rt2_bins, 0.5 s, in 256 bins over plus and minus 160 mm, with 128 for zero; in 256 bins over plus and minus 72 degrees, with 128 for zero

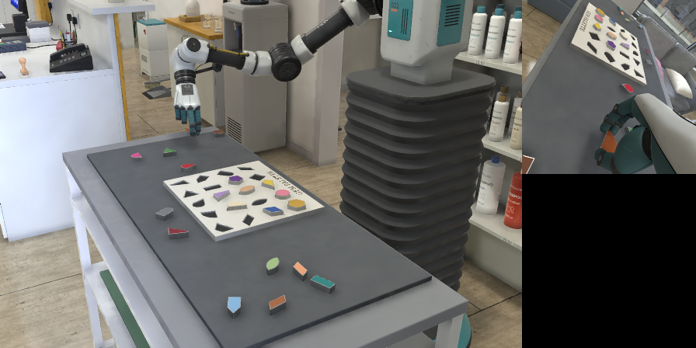R 535 -365 864, 0 0 -100, 36 93 0, 24, tips 16 26 124, 24 64 125, 7 67 125, -10 42 59, -21 40 54. Base. Camera 1205 1089 1426, -48 -77 -41, -85 53 0

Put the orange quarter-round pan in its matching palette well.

0 150 221 136 128 128 128 232 128 129 128 128 127 127 128 127 127 128 129 125 127 129 126 128 128 128
